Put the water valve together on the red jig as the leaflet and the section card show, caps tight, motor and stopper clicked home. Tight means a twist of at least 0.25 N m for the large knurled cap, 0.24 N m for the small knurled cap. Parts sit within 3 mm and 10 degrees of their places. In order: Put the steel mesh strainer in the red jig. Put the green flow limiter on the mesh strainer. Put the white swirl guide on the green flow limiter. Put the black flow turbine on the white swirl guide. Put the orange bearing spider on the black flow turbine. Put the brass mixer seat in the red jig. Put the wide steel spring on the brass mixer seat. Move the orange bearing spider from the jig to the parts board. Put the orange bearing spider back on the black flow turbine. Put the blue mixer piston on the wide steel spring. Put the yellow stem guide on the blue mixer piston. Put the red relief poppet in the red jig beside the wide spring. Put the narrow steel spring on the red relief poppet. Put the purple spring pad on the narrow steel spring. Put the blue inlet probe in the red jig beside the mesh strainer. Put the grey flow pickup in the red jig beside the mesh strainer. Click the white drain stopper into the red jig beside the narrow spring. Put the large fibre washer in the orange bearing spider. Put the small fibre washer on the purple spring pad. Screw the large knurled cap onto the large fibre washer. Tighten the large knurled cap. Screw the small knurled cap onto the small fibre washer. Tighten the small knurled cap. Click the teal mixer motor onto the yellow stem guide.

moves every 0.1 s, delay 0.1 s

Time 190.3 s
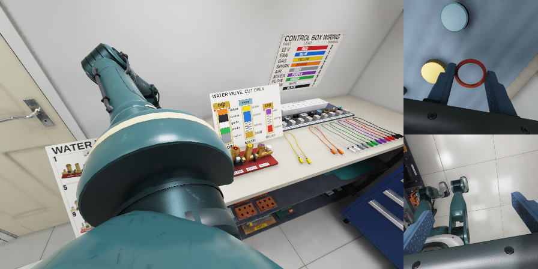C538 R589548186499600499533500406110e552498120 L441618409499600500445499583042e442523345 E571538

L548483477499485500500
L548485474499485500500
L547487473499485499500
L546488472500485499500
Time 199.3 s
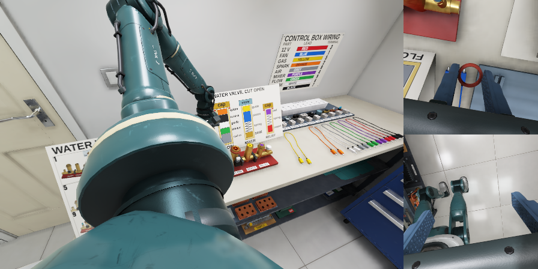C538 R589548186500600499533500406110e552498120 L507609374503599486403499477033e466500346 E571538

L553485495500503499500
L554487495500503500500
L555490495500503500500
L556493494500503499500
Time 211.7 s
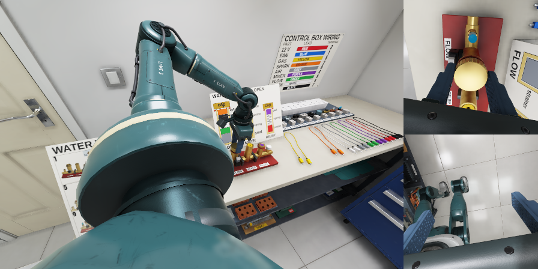C538 R589548186499600500533500406110e552498121 L536607361499600501496499600043e471514355 E571538

L502500500499553499500
L502500500499553499500
L502500500499554499500e497508502
L502500500499553499500
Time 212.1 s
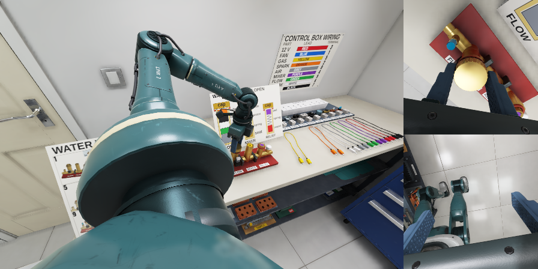C538 R589548186499600499533500406110e552498120 L536607361499600500567500574043e469519357 E571538

L502500500499553499500
L502500500499553499500
L502500500500553499500
L502500500500553499500
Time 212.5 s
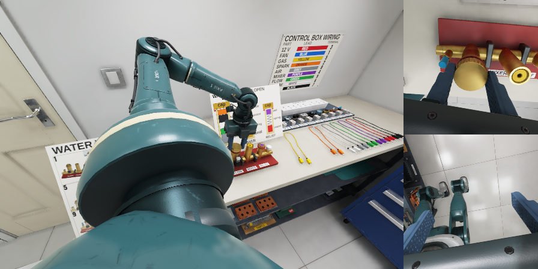C538 R589548186499600499533500406110e552498120 L536607361499600500600501506043e467522357 E571538

L502500500500553499500e498502500
L501500500500553499500
L501500500499552499500
L501500500499546499500
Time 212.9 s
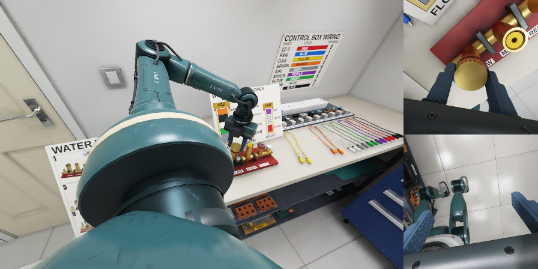C538 R589547186499600500533500406110e552498121 L536607361499600501575501434043e466523357 E571538

L501500500499537498500
L501500500499522498500
hold
hold
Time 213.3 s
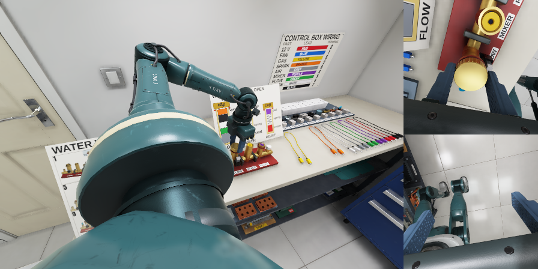C538 R589547186499600499533500406110e552498121 L536607361500600500539500408043e466525358 E571538

hold
L501500500499500500510
L501500500499500500509
hold
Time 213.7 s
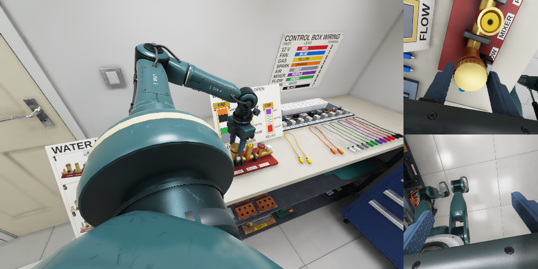C538 R589547186499600499533500406110e552498120 L536607361500600500539500408052e466525358 E571538

hold
L500500500500490500500
L500499500500472500500
L500499500500458500500
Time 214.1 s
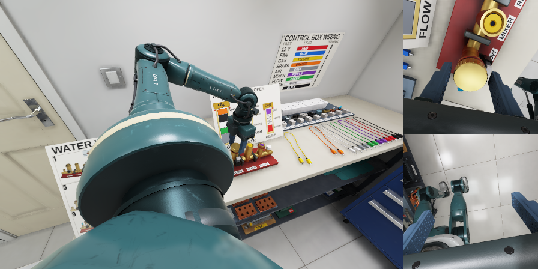C538 R589547186499600499533500406110e552498120 L536607361500600500549500413052e466525358 E571538

L500499500500450500500
L500500500500447501500
L500500500500447501500e504493499
L500500500500446501500
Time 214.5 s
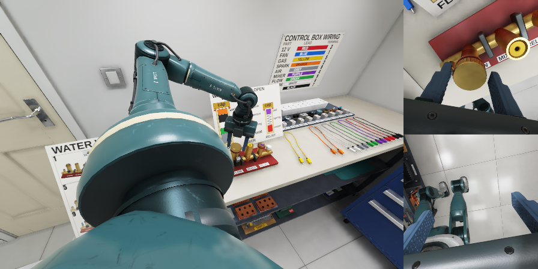C538 R589547186499600499533500406110e552498120 L536607361500600500595500468052e466523357 E571538

L500500500500446500500
L500500500500446500500
L500500500500446500500
L500500500500446501500
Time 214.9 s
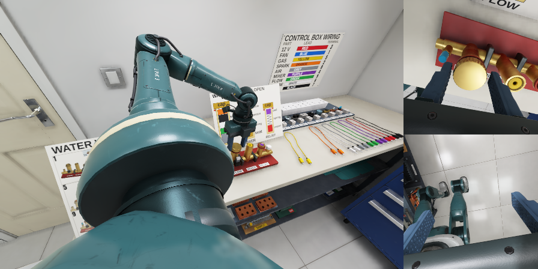C538 R589547186499600499533500406110e552498120 L536606361500600500590500544052e467520357 E571538

L500500500500446501500
L500500500500446500500e506488497
L500500500500446500500
L500500500500446501500
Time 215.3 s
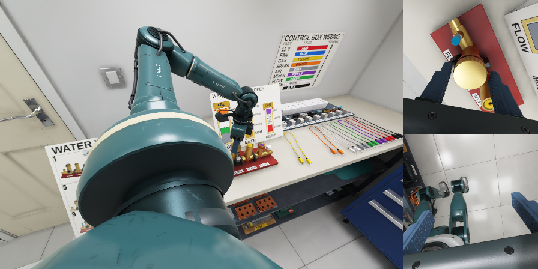C538 R589547186499600499533500406110e552498120 L536607361500600500531500595052e469517356 E571538

L500500500500446501500
L500500500500446500500
L500500500500447500500
L500500500500447501500
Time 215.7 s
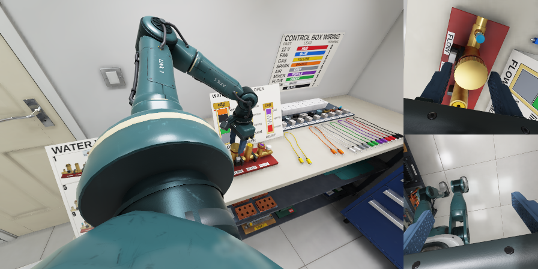C538 R589547186499600499533500406110e552498120 L536606361500600500455500589052e472512355 E571538

L500500500500446501500
L500500500500446501500
L500500500500446500500
L500500500500446500500
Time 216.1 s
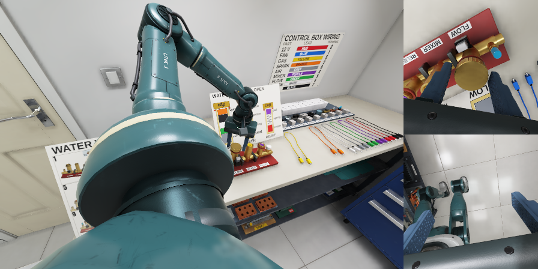C538 R589547186499600499533500406110e552498120 L536607361500600500405500531052e476507353 E571538

L499500499500446501500
L499500500500447501500
L500500500500446501500
L500500500500446501500
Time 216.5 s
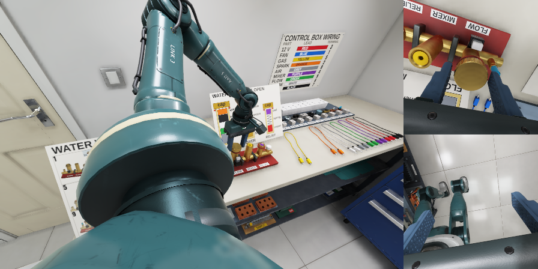C538 R589547186499600499533500406110e552498120 L536607361500600500411500454052e481501350 E571538

L500500500500446501500
L500500500500453500500
L500500500500466500500
L500500500500480500500
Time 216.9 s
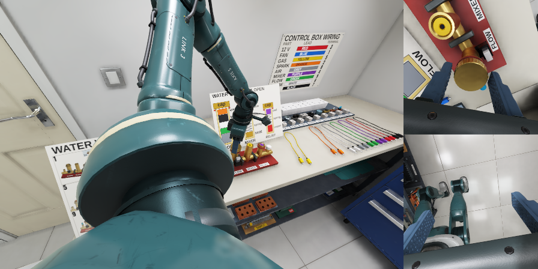C538 R589547186499600499533500406110e552498121 L536607361500600500463500407052e489495345 E571538

L500500501500491500500
hold
hold
L500500500500501500482
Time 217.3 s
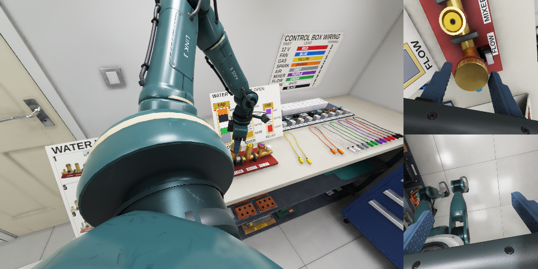C538 R589547186499600499533500406110e552498120 L536607361500600500476500403052e491493344 E571538

hold
hold
hold
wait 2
L500500500500515500500
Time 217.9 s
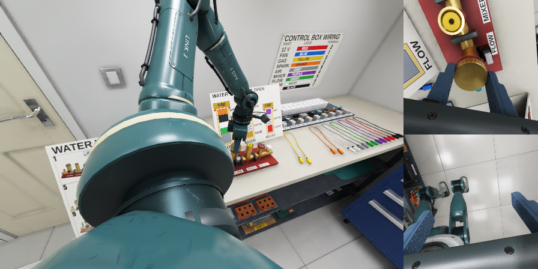C538 R589547186499600499533500406110e552498121 L536607361500600500475500403043e491493344 E571538

L500500500500532500500
L500500500500545500500
L500500500500552499500
L500500500500556499500
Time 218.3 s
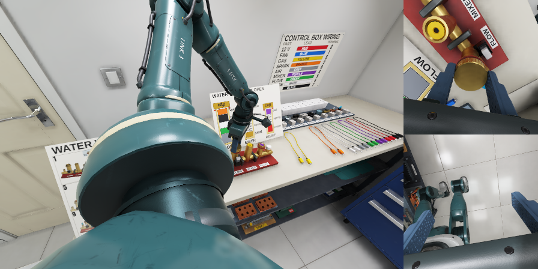C538 R589547186499600499533500406110e552498120 L536607361499600500439500421043e487496346 E571538

L501500500500557499500
L501500500500556499500
L501500500500556499500
L501500500500557499500
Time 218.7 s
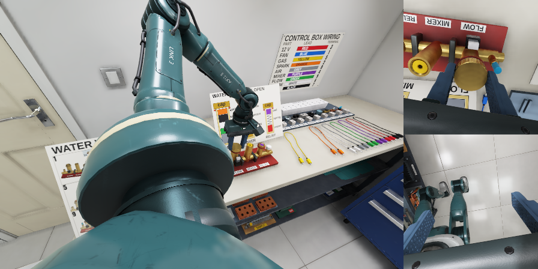C538 R589547186499600500533500406110e552498120 L536607361499600500401499490043e479503351 E571538

L501500500500557498500
L501500500499556498500
L501500500499556499500e490513505
L501500500499557499500
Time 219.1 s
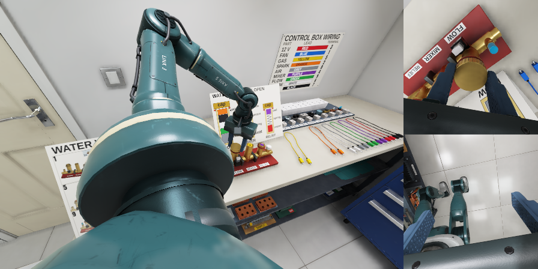C538 R589547186499600500533500406110e552498120 L536607361499600500425499566043e474510354 E571538

L501500500500557498500
L501499500500557498500
L501500500499556499490e494510503
L501499500499556500500
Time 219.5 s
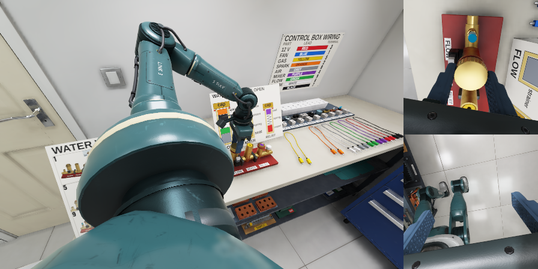C538 R589548186499600499533500406110e552498120 L536607361500600501499499600042e470515356 E571538

L501499500499557499500
L501499500499557499500
L501499501499557499500
L501499501500556499500e497506501
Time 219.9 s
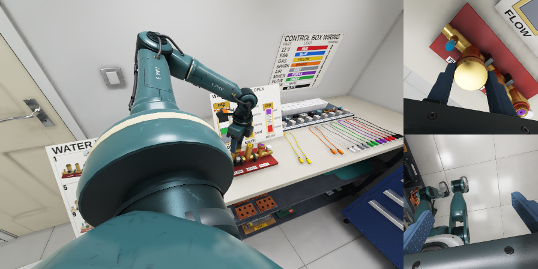C538 R589548186499600499533500406110e552498120 L536607361500600500573500569042e468520357 E571538

L501499501500556499500
L501499501500557499500
L501499501500557499500
L502499501500557499500
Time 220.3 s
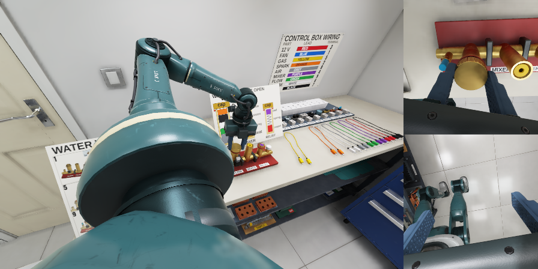C538 R589548186499600499533500406110e552498120 L536607361500600500600500493042e467523357 E571538

L502499501500555499500e499504501
L502499501500549499500
L502499501500540499500
L502499501500523499500
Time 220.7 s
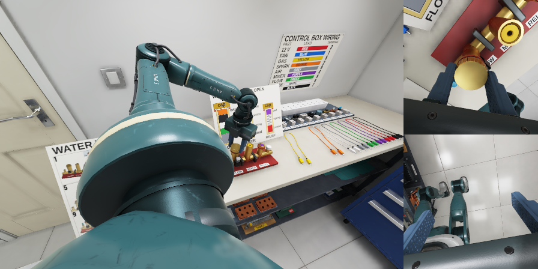C538 R589548186500600499533500406110e552498120 L536608361499600500566501425042e466525358 E571538

hold
hold
hold
L502499501499500499510
hold
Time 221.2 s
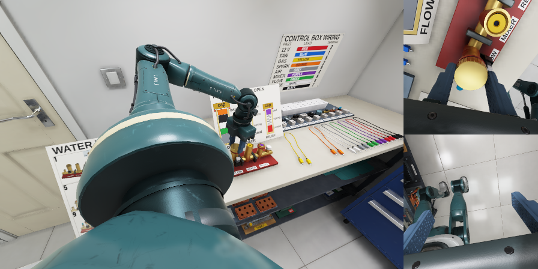C538 R589548186499600499533500406110e552498120 L536608361499600500549501413042e466526358 E571538

hold
hold
hold
hold
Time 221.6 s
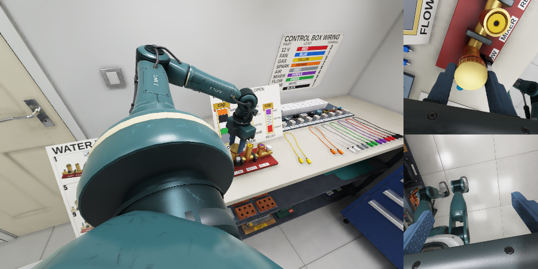C538 R589548186499600499533500406110e552498120 L536608361499600500548501412044e466526358 E571538

hold
hold
L500500499500489500500
L500500499500471500500
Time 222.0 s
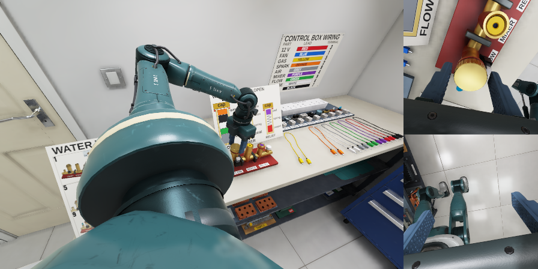C538 R589548186499600499533500406110e552498120 L536607361500600500550500413052e466526358 E571538

L500500500500456500500
L500501500500447500500
L500501500500444501500
L500500500500443501500e504493499
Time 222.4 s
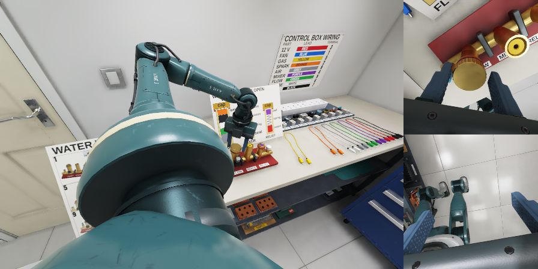C538 R589548186499600499533500406110e552498120 L536608361500600500593500462052e466525358 E571538

L500499500500443501500
L500500500500444500500
L500500500500443500500
L500500500500443501500
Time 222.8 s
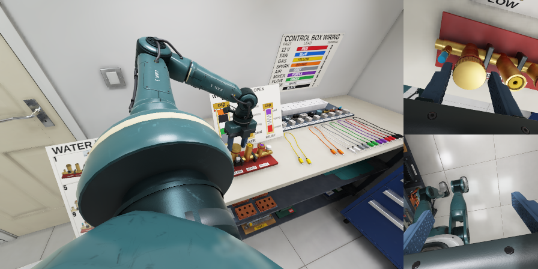C538 R589548186499600499533500406110e552498120 L536607361500600500590500543052e467522357 E571538

L500500500500443501500e505488497
L500500500500443500500
L500500500500444500500
L500500500500444501500
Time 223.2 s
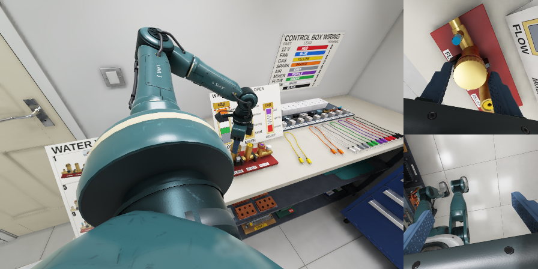C538 R589547186499600499533500406110e552498121 L536607361500600500529500596052e469517356 E571538

L500500500500443501500
L500500500500443500500
L500500499500443500500
L500500500500443501500
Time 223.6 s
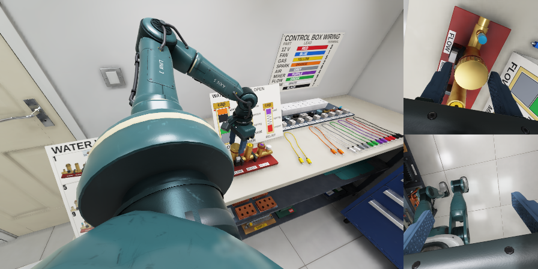C538 R589547186499600499533500406110e552498120 L536607361500600500449500586052e472513355 E571538

L500500500500443501500
L500500500500443501500
L499500500500443501500
L500500500500444501500
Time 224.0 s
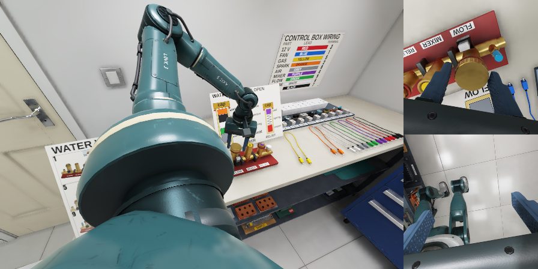C538 R589547186499600499533500406110e552498120 L536607361500600500402500520052e476508353 E571538

L500500500500444500500
L500500500500443500500
L499500500500443501500
L500500500500443501500
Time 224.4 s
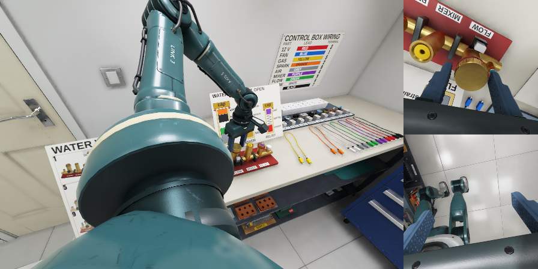C538 R589547186499600499533500406110e552498120 L536607361500600500419500441052e481501350 E571538

L500500500500450501500
L500500500500463501500
L500500500500478500500
L500500500500491500500
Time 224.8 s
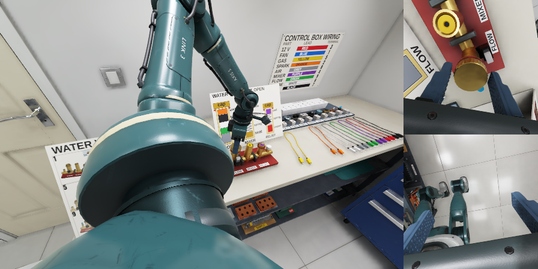C538 R589547186499600499533500406110e552498121 L536607361500600500470500404052e489495346 E571538

L500500500
hold
L500500500500500500482
hold
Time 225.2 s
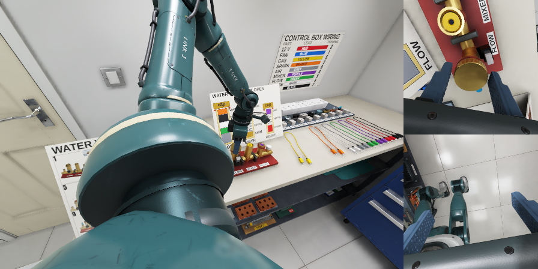C538 R589547186499600499533500406110e552498120 L536607361500600500475500403051e490495345 E571538

hold
hold
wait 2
L500500500500516500500
L500500500500533499500
